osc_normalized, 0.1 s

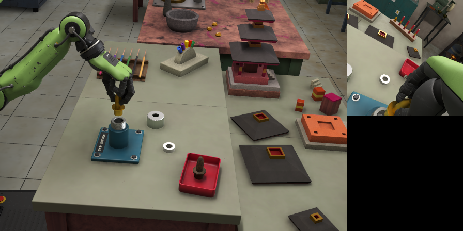R 470 -220 170, 0 0 -100, 96 -28 0, 10, tips 16 33 124, 24 57 125, 5 59 125, -10 42 56. Base. Camera 518 -1207 749, 9 84 -54, 100 -7 6

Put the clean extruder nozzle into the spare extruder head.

[-0.002, 0.008, -0.036, 0.002, -0.001, 0.006, 1.00, 0.000, 0.000, 0.000, 0.000, 0.000, 0.000, 0.000, 0.000, 0.000, 0.000, 0.000, 0.000, 0.000, 0.000, 0.000]
